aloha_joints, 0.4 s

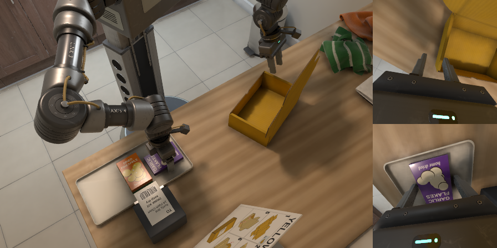R joints 86 55 -118 118 -63 -16 -100, 393 -365 880, 0 0 -100, 94 -34 0, 90. L joints 97 18 -115 113 -69 -23 5, 520 142 968, 34 1 -94, 4 -100 0, 40. Torso joints 820. Base. Camera 789 -677 1825, -37 41 -83, 79 61 -5
[1.685, 0.316, -2.000, 1.971, -1.200, -0.395, 0.095, 0.37, 1.496, 0.957, -2.055, 2.060, -1.103, -0.285, -1.751, 0.81, 0.820, 0.000, 0.000, 0.000]

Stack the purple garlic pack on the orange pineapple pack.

[1.685, 0.316, -2.000, 1.971, -1.200, -0.395, 0.095, 0.37, 1.498, 0.958, -2.054, 2.061, -1.104, -0.283, -1.750, 0.76, 0.820, 0.000, 0.000, 0.000]
